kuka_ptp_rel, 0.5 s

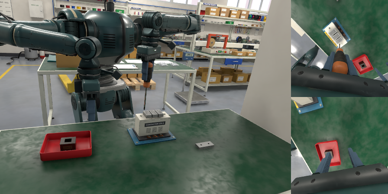R joints 93 66 -98 112 -91 85 -24, 418 -305 183, 0 0 -100, 94 -35 0, 52. L joints 103 7 -92 92 -76 89 103, 397 -50 273, -1 0 -100, 32 -95 -1, 29. Torso joints 456. Base. Camera 960 -567 470, -69 63 -35, 65 75 8

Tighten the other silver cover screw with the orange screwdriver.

R: PTP_REL {A1 -0.01, A2 0.05, A3 0.00, A4 0.01, A5 0.00, A6 -0.02, A7 -0.04}
L: PTP_REL {A1 0.80, A2 -1.44, A3 -0.74, A4 -0.55, A5 0.80, A6 -0.93, A7 15.48}
L: GRIP(0.8)
